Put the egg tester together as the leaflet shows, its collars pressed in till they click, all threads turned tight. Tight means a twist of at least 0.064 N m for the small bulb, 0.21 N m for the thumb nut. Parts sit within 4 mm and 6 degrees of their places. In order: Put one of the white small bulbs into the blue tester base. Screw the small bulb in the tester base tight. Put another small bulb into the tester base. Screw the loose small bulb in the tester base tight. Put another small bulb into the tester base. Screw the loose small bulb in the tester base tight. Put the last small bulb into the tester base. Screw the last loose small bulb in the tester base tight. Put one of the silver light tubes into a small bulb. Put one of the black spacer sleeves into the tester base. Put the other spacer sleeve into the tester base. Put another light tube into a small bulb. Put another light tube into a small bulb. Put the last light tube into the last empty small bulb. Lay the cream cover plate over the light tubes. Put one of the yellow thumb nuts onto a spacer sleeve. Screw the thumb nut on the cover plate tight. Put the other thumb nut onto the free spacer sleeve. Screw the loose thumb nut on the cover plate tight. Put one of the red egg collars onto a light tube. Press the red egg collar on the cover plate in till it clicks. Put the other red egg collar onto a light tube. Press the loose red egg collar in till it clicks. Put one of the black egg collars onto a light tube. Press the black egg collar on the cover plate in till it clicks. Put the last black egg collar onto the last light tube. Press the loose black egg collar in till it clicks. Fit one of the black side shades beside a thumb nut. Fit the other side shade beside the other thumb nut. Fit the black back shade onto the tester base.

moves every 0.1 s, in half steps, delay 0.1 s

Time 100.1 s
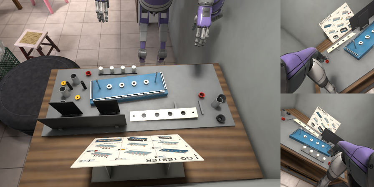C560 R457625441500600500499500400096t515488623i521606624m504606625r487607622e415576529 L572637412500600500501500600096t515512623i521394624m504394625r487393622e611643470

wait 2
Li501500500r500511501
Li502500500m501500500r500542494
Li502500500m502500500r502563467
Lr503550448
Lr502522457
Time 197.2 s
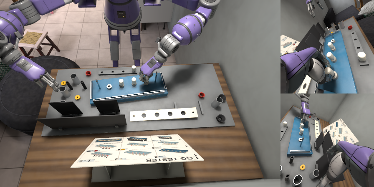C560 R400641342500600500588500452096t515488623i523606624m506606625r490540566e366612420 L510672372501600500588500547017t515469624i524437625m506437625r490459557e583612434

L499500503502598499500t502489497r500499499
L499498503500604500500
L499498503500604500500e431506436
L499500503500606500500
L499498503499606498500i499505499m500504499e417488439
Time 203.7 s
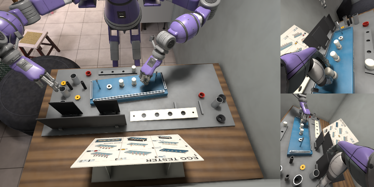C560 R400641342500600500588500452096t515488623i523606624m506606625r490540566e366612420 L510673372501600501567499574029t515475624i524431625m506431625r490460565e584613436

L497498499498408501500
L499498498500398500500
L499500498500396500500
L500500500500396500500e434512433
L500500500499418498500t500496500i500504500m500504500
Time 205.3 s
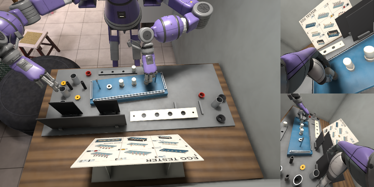C560 R400641342500600500588500452096t515488623i523606624m506606625r490540566e366612420 L510673372500600500485500599018t515470624i524436625m506437625r490460563e576617426

L499500503500598500500t500492498i499505499m500505498r500500497
L501500502501592502500r500500497e521480528
L501500502501584504500r500499497
L500500500501580502500i499505498m500506498
L500500500501578502500r500499498
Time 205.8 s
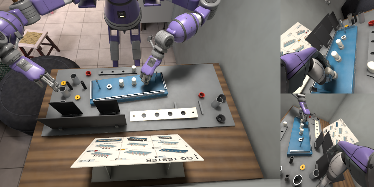C560 R400641342500600500588500452096t515488623i523606624m506606625r490540566e366612420 L510673372501600500567499575018t515469624i524436625m506437625r490459559e584612436

L500498500501578502500e484528480
L500498500500584500500
L498500501500594500500r500499499
L499500503500602500500
L499498503500606500500
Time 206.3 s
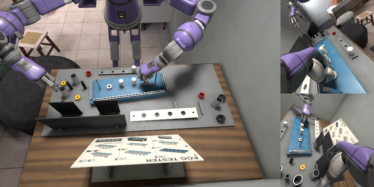C560 R400641342500600500588500452096t515488623i523606624m506606625r490540566e366612420 L510673372500600500600500508018t515470624i523437625m507437625r490458557e578618429

L500498500500604500500
L498500501500604500500e419492436
L499498503499596498500t501494499i500502500m500503499
L501498502499568498500t500498500i500501500m500501500
Lt499500500i500499500m500499500
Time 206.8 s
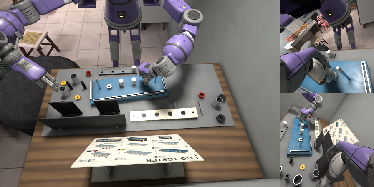C560 R400641342500600500588500452096t515488623i523606624m506606625r490540566e366612420 L510673372499600500565501424019t515471624i523438625m507438625r490458556e559619413

L500500500499468496500t499500499i500498500m500497500e524494512
L502500499499418496500t499501499i500497500m500497500
L502500499500396500500t500501499i500496500m500496500e583498557
L502500499500394500500t500502500m500497500
L502500499500394500500m500497500r500501503
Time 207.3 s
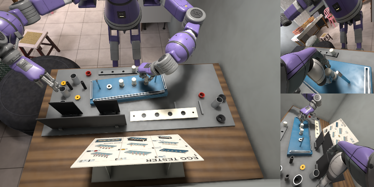C560 R400641342500600500588500452096t515488623i523606624m506606625r490540566e366612420 L510673372500600500581500442023t514474624i523435625m507435625r490458556e567619418

L500500500498394501500t500501500i500498500m500498500r500501505e568484568
L501500502499400503500t501501500m500498500r500502506
L501498502499408503500r500501506
L500500500499414503500r500501505
L498498501498420501500
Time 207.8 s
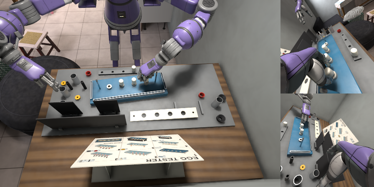C560 R400641342500600500588500452096t515488623i523606624m506606625r490540566e366612420 L510673372501600501592499538029t515476624i523432625m507431625r490460563e582615433

L498500501500420500500
L498500501500418500500
L500498500498414501500
L499498498498406501500
L499500498500400500500
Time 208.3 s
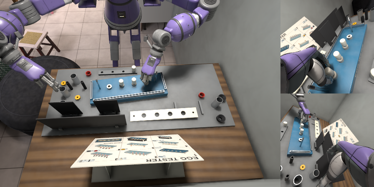C560 R400641342500600500588500452096t515488623i523606624m506606625r490540566e366612420 L510673372500600501540499592030t515476624i523432625m507431625r490460566e583614435

L497500499500396500500e445514437
L499500498499398498500t500499500m500501500
L500502500499418498500t500496500i500503500m500505500
L501504502501448497500e459506464
L501502502501472497500t500496500m500505500
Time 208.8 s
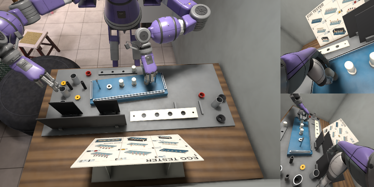C560 R400641342500600500588500452096t515488623i523606624m506606625r490540566e366612420 L510673372499600499456500590027t515474624i523432625m507432625r490460566e570619421

Lt500497500i500503500m500505500
Lt500497500m500505500
Lt500502500i500503501m499500500
L498502501500504500500t500499499i500499500m500501499
L498502501500536500500t500494499i500501500m500503499r500500499
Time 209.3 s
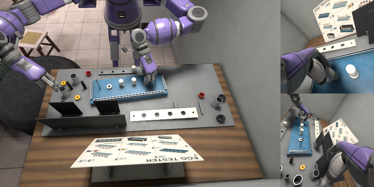C560 R400641342500600500588500452096t515488623i523606624m506606625r490540566e366612420 L510673372500600500445500583020t515472624i524436625m506437626r490460566e567619418

L500502500503576501500t501490498i500503499m500506498r500500497
L503500501501598502500e567484565
L501500502500602500500t500490498m500506498r500500497
L500500500500602500500i499503499r500500497
L501500502501600502500e533478543
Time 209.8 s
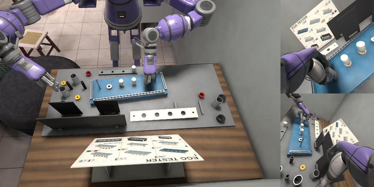C560 R400641342500600500588500452096t515488623i523606624m506606625r490540566e366612420 L510673372501600501506499600018t516470624i524436625m506437625r490460563e579616430

L501500502501592502500m499507497r500500497
L500500500499582503500
L500500500501578502500r500499497
L500500500501578502500
L498500501501578502500e483528478
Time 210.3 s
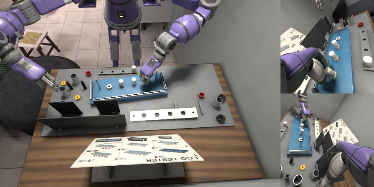C560 R400641342500600500588500452096t515488623i523606624m506606625r490540566e366612420 L510673372501600500573499568018t516469624i523436625m506437625r490460559e584613435

L498500501500584500500i500504499r500499499
L498500501500594500500
L498500501500604500500
L498498501501604502500t499491497r500499499
L499498503500604500500
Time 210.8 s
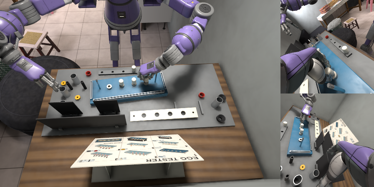C560 R400641342500600500588500452096t515488623i523606624m506606625r490540566e366612420 L510673372500600500599500486018t516470624i524436625m505437625r490458557e575620425

L499500503499604498500e419490438
L498498501499594498500t500494499i500501500m500503499
L500498500499566498500t501498500i500499500m500501500
L500498500499522498500t501500500i500499500m500499500e481492488
L500500500499462498500t500501500i500498500m500498500
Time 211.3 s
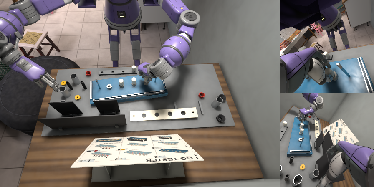C560 R400641342500600500588500452096t515488623i523606624m506606625r490540566e366612420 L510673372499600500559501419019t515472624i524437625m505438625r490457556e556620411

L503500501499416498500i500497500m500497500
L503500501499398498500t499501499i500496500m500496500e584498558
L503500501500392500500t500503499m500496500
L500500500500396500500t500503500m500496500r500501503
L500500500500396500500i500499500r500502506e562484562
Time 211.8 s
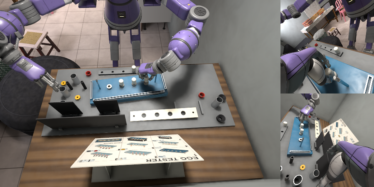C560 R400641342500600500588500452096t515488623i523606624m506606625r490540566e366612420 L510673372501600500595499469026t515474624i524433625m505434625r490457556e571619422

L502500499499400503500i500499500m501498500r500502507
L502498499499406503500r500501506
L501500502498414501500r500500504
L499498503498420501500
L498500501498422501500
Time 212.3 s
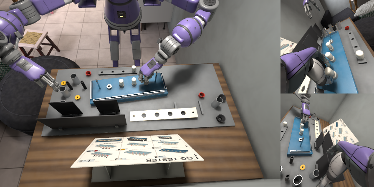C560 R400641342500600500588500452096t515488623i523606624m506606625r490540566e366612420 L510673372501600501588499548030t515476624i524431625m506431625r490460564e583614435

L498500501500418500500r500500501
L498500501500414500500
L499498498498406501500
L499500498498400501500e460512451
L499500498500394500500
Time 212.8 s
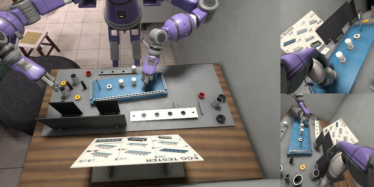C560 R400641342500600500588500452096t515488623i523606624m506606625r490540566e366612420 L510673372500600501531499595030t515476624i524431625m506431625r490460566e582616433

L499500498499398498500t500497500i500501500m500502500
L498502501499422498500t500495500i500503500m500505500e442510447
L499502503501450497500t500495500m500505500
L501502502501476497500t500495500i500504500m500505500
L501502502502492499500t500496500i500504500m500505500
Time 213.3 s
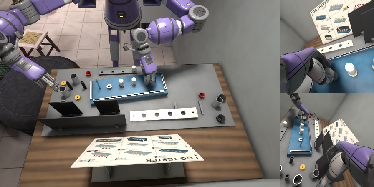C560 R400641342500600500588500452096t515488623i523606624m506606625r490540566e366612420 L510673372499600499448500585023t515472624i524434625m506435625r490459566e568619419

Lt499500500m499500500
Lt500498499i499500500m500501499
L500502500500504500500t500493498i499501499m500503498r500500499
L500502500500538500500t500491497i499502499m500504498r500500497
L500500500500580500500t500492498i500503499m500504499
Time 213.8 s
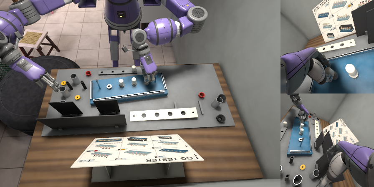C560 R400641342500600500588500452096t515488623i523606624m506606625r490540566e366612420 L510674372500600500446500584019t515470624i523435625m506436625r490459566e568619419

L500500500500600500500r500500497e566482563
L500500500500602500500t501491498i500504499m500505499r500500497
L500500500500600500500t501490497m500505498
L500500500501598502500i499505499m500506498r500500497e532476539
L501500502501590502500
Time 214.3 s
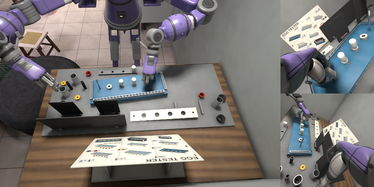C560 R400641342500600500588500452096t515488623i523606624m506606625r490540566e366612420 L510674372501600501527499596018t515469624i524436625m506437625r490459561e582616433

L500500500499584503500r500499497
L500500500499580503500
L498498501500578500500
L498498501500580500500r500499498
L498498501500586500500
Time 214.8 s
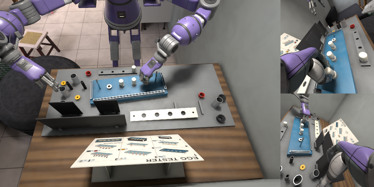C560 R400641342500600500588500452096t515488623i523606624m506606625r490540566e366612420 L510674372501600500586500551018t515469624i523436625m506437625r490458557e583613434

L499500503500596500500
L499500503500604500500
L499498503500604500500e433510435
L499498503500606500500
L499498503502606499500
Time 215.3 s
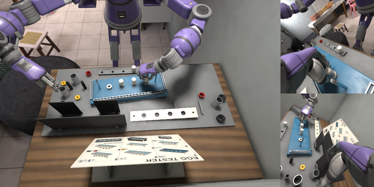C560 R400641342500600500588500452096t515488623i523606624m506606625r490540566e366612420 L510674372500600499594500466018t515470624i523436625m506437625r490458556e571619421

L499498503501594497500t501494499i500502500m500503499e420492447
L501498502499564498500t500499500i500499500m500499500
L501498502499516498500t500500499
L501500502499456496500t499500499i500498500m500497500
L502500499499412496500t500500499i500497500m500497500e569500542
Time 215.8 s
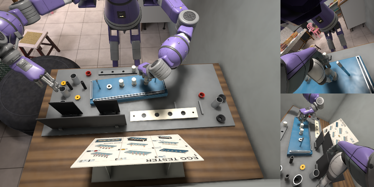C560 R400641342500600500588500452096t515488623i523606624m506606625r490540566e366612420 L510674372499600501555501416021t516473624i523436625m506437625r490458556e556619411

L503500501499398498500t500501500i500496500m500497500
L503500501500392500500t500502500i500498500m500497500
L502500499498392501500t500502500i500499500e577486569
L502500499498396501500i500499500m500497500r500501503
L500498500499402503500r500501505
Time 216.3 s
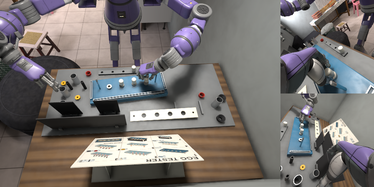C560 R400641342500600500588500452096t515488623i523606624m506606625r490540566e366612420 L510674372501600500598499480026t515474624i523433625m506433625r490458556e575618425

L500498500499406503500r500501505
L500498500499414503500i500499500r500501506
L499500503498420501500r500501505
L497502503500420500500t500501501r500501504e506510511
L498500501500416500500
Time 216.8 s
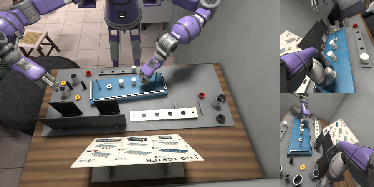C560 R400641342500600500588500452096t515488623i523606624m506606625r490540566e366612420 L510674372501600501575499567029t515475624i523431625m506431625r490460564e584613435

L499500498498408501500
L499498498498402501500
L499498498498400501500
L500500500499396498500e441514434
L500502500501400497500t500496500i500502500m500503500
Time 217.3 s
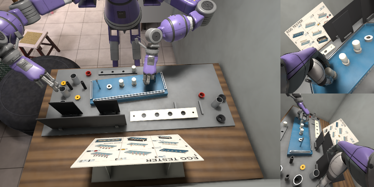C560 R400641342500600500588500452096t515488623i523606624m506606625r490540566e366612420 L510674372499600500509500600030t515476625i523431625m506431625r490460566e579619430

L500500500501428497500t500494500i500504500m500505500
L498502501501456497500t500494500m500505500
L501502502499480498500t500495500i500504500m500505500
Lt500500499i500504500m500505500
Lm500499500
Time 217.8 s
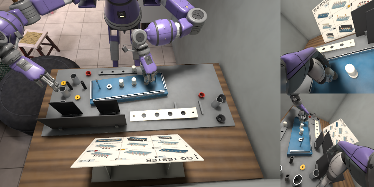C560 R400641342500600500588500452096t515488623i523606624m506606625r490540566e366612420 L510674372500600499445500584020t515471625i523435625m506436625r490460566e568622419

L500502500502500499500t500495499i500499500m500501499
Lt501489498i500501499m500503498r500499499
L498500501500510500500t501487497i499503499m500505498r500500497
L500500500500546500500t501487497i499505499m500506498
L502500499500584500500i499506499r500500497e561482554
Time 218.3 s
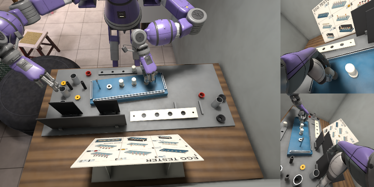C560 R400641342500600500588500452096t515488623i523606624m506606625r490540566e366612420 L510674372500600500446500584018t515470624i524435625m506437625r490460565e568622419

L500500500500600500500r500500497
L500500500500604500500t501486496i499506498m499507498r500500497
L500500500501604502500t501484495i499507498m499508497r500500497e543480552
L500502500501602502500t502483495i499508498r500499497
L500500500501592502500e516478520
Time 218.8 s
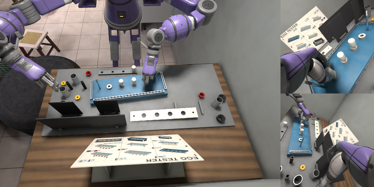C560 R400641342500600500588500452096t515488623i523606624m506606625r490540566e366612420 L510674372501600501530499595017t515469624i523436625m506437625r490460559e582617434

L500500500501584502500t502484495r500499498
L498500501499580503500i499508497
L498500501499582503500
L498500501500584500500t499484495r499499499
L496500501500590500500
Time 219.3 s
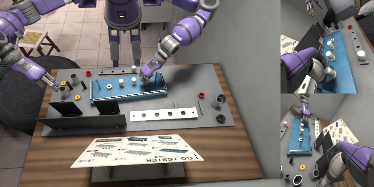C560 R400641342500600500588500452096t515488623i523606624m506606625r490540566e366612420 L510674372500600500585500552016t517468624i524436625m505438625r490459557e583615434

L497500503500596500500
L497498503501566502500t495484495m501507497r500499500
L498498501500526500500
Lt491484494
hold
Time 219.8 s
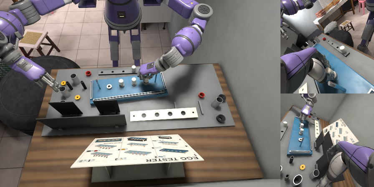C560 R400641342500600500588500452096t515488623i523606624m506606625r490540566e366612420 L510674372499600500599501486015t521468624i523438624m505438625r489457556e575620425

Lt494488496i499504499m501506498
Lt497495499i500502500m500502499
Lt500501500i500499500m499500500
Li500499500m499499500
L500500500t500501500i500498500m500498500
Lt499502500i500497500m500498500
Lt499506500i500494500m500495500r500501501
